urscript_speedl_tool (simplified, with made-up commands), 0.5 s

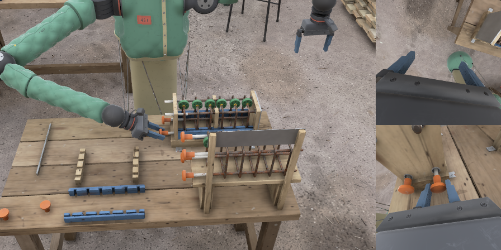R -89 1101 1144, 86 50 6, 7 0 -100, 35. L 505 825 1356, 0 100 0, -99 0 -13, 110. Base. Camera 1154, 1 68 74, 100 -2 0

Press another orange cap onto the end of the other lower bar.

right: speedl(in_tool([0.023, -0.001, 0.040, 0.00, 0.00, 0.00]), a=5)
right: rq_move(255)
left: speedl(in_tool([0.000, 0.004, -0.002, 0.00, 0.00, 0.00]), a=5)
left: rq_move(0)
set_base([0.000, -0.001, -0.004])
